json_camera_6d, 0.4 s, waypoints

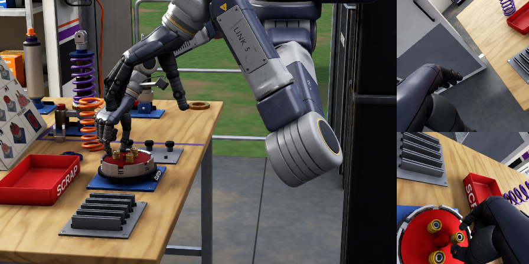R -209 44 1678, 1 96 29, -68 22 -70, 14, tips 15 26 125, 15 68 126, 7 43 73, -10 40 66, -21 39 59. L -84 -50 1121, 1 96 29, 99 3 -14, 96, tips 15 12 123, 21 -106 124, 4 -106 125, -13 -107 122, -28 -104 102. Base. Camera 603, -1 -96 -29
{"right": {"position": [-0.209, 0.044, 1.678], "rotation": [0.737, 0.191, -0.648, -0.676, 0.219, -0.704], "gripper": 0.014, "thumb": [0.015, 0.026, 0.125], "index": [0.015, 0.068, 0.126], "middle": [0.007, 0.043, 0.073], "ring": [-0.010, 0.040, 0.066], "little": [-0.021, 0.039, 0.059]}, "left": {"position": [-0.084, -0.050, 1.121], "rotation": [0.145, -0.289, 0.946, 0.989, 0.031, -0.142], "gripper": 0.096, "thumb": [0.015, 0.012, 0.123], "index": [0.021, -0.106, 0.124], "middle": [0.004, -0.106, 0.125], "ring": [-0.013, -0.107, 0.122], "little": [-0.028, -0.104, 0.102]}, "base": [0.000, 0.000, 0.000]}

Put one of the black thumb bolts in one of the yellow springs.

{"right": {"position": [-0.209, -0.002, 1.688], "rotation": [0.737, 0.191, -0.648, -0.676, 0.220, -0.704], "gripper": 0.014, "thumb": [0.015, 0.026, 0.125], "index": [0.015, 0.068, 0.126], "middle": [0.006, 0.043, 0.074], "ring": [-0.010, 0.040, 0.065], "little": [-0.022, 0.039, 0.059]}, "left": {"position": [-0.084, -0.049, 1.121], "rotation": [0.145, -0.288, 0.946, 0.989, 0.032, -0.142], "gripper": 0.096, "thumb": [0.015, 0.012, 0.123], "index": [0.021, -0.106, 0.124], "middle": [0.004, -0.106, 0.125], "ring": [-0.013, -0.107, 0.122], "little": [-0.028, -0.104, 0.102]}, "base": [0.000, 0.000, 0.000]}
